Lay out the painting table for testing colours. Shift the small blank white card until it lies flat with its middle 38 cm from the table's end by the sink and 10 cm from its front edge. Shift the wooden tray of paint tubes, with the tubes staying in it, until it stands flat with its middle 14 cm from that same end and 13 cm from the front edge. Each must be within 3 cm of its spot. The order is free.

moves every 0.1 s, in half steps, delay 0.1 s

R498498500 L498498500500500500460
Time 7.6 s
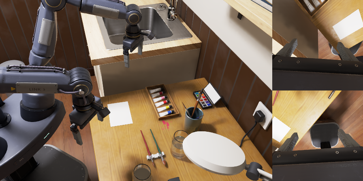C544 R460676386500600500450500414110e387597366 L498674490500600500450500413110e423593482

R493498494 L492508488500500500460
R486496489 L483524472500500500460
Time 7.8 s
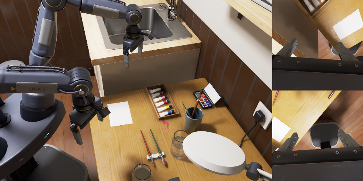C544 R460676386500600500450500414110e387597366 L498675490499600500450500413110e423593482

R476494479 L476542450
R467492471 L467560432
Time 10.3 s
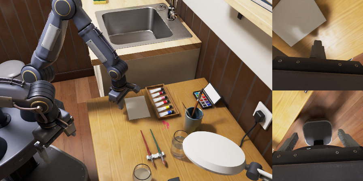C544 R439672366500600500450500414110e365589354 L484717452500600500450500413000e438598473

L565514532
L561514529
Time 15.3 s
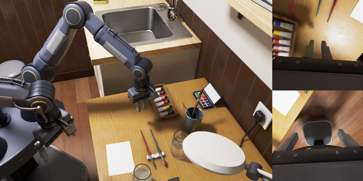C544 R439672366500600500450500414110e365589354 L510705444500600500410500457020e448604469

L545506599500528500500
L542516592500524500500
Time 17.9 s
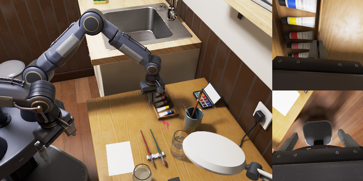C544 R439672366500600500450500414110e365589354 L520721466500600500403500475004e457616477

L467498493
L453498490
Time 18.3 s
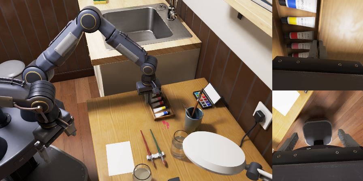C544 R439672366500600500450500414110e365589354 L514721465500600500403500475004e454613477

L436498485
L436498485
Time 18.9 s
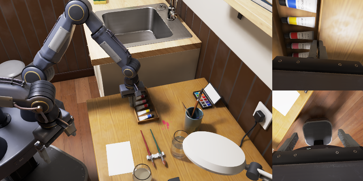C544 R439672366500600500450500414110e365589354 L493721459500600500403500475004e443602477

L439498479
L439498479
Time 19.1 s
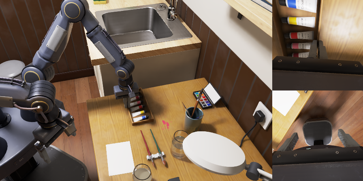C544 R439672366500600500450500414110e365589354 L486721457500600500403500475004e441600476

L439498477
L440498475
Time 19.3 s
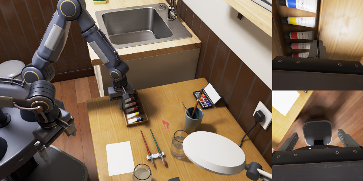C544 R439672366500600500450500414110e365589354 L481721456500600500403500475004e439599476

L442498474
L442500472
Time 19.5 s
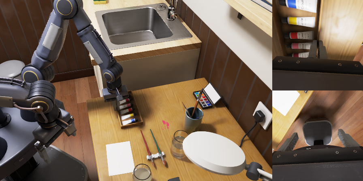C544 R439672366500600500450500414110e365589354 L474721452500600500403500475004e436597475

L447500471
L458498475
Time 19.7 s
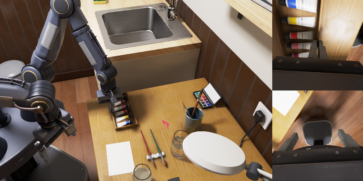C544 R439672366500600500450500414110e365589354 L469721450500600500403500475004e435596474

L471498480
L486500489
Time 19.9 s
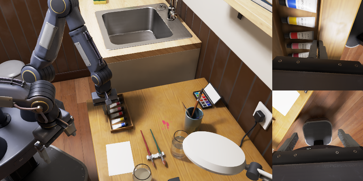C544 R439672366500600500450500414110e365589354 L464721447500600500403500475004e433595473

hold
hold
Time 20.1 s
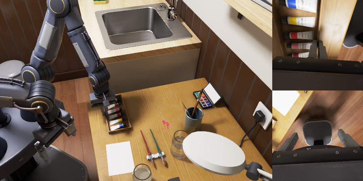C544 R439672366500600500450500414110e365589354 L463721446500600500403500475004e433595473

hold
L498498500500498500516
hold
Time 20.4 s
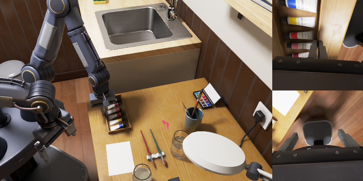C544 R439672366500600500450500414110e365589354 L463721446500600500403500475004e433595472

L498500502500500500500
hold
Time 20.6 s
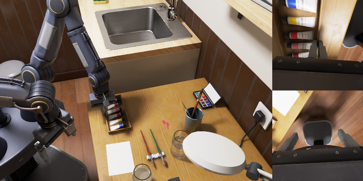C544 R439672366500600500450500414110e365589354 L463721446500600500403500474006e433595472

L498498500
hold
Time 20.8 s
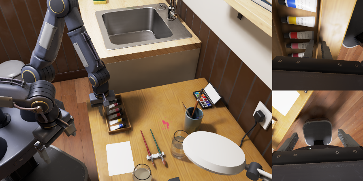C544 R439672366500600500450500414110e365589354 L463721446500600500403500475020e433595473

L500486500
L498466500
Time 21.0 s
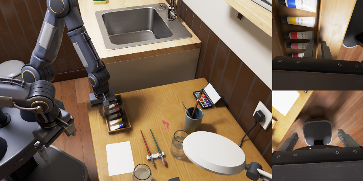C544 R439672366500600500450500414110e365589354 L463721446500600500403500475020e433595473

L498440500500500500540
L498416500500500500540
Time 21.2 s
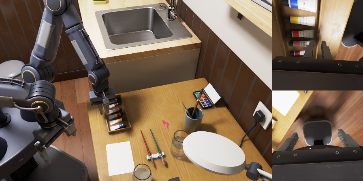C544 R439672366500600500450500414110e365589354 L463715446500600500403500474020e427593476

L498400500500500500540
L498398500500500500540
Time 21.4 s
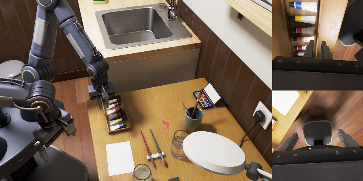C544 R439672366500600500450500414110e365589354 L463704446500600499403500474028e418590480

L498408500500500500540
L498432500502500500540
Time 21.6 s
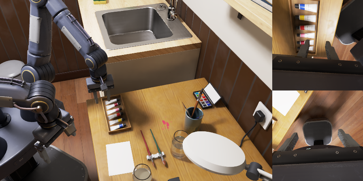C544 R439672366500600500450500414110e365589354 L463696446501600499403500475050e414589481

L498460500502500500540
L498484500500500500539
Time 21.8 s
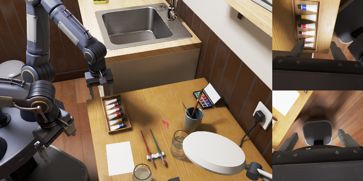C544 R439672366500600500450500414110e365589354 L463689446500600500403500475085e408589484

hold
hold
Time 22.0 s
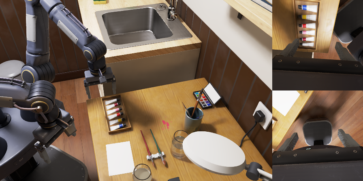C544 R439672366500600500450500414110e365589354 L463689446500600500403500475107e408589484

hold
hold
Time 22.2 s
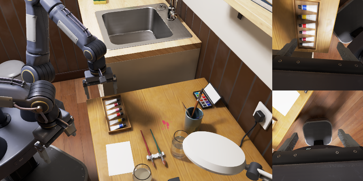C544 R439672366500600500450500414110e365589354 L463689446500600500403500474110e408589484

hold
hold
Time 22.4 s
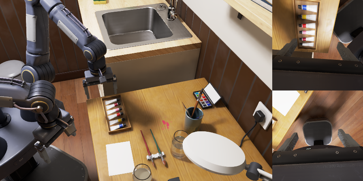C544 R439672366500600500450500414110e365589354 L463689446500600500403500474110e408589484

hold
hold
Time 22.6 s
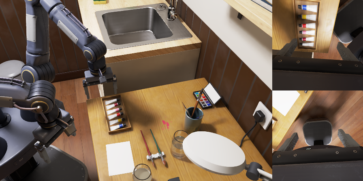C544 R439672366500600500450500414110e365589354 L463689446500600500403500474110e408589484

hold
hold
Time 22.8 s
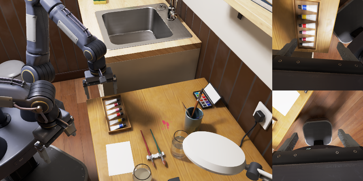C544 R439672366500600500450500414110e365589354 L463689446500600500403500474110e408589484

done
